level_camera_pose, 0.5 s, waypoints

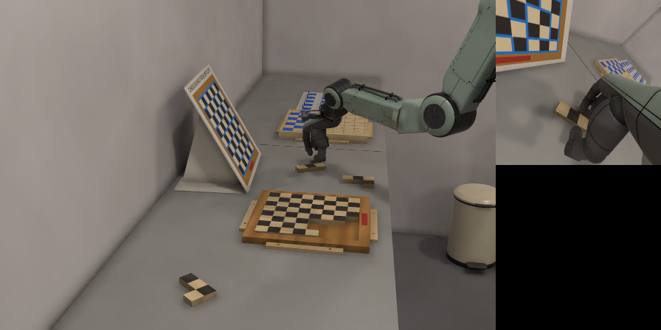R 201 613 1745, 2 100 2, -28 -2 96, 19, tips 22 30 128, 23 83 130, 8 53 89, -13 48 80. Base. Camera 660, 0 34 94, 100 0 0
R550653686502600502472498596019t500500500i500500500m500500500r500500500 B500500500

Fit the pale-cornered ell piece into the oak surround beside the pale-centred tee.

R550657694499600503469496595019
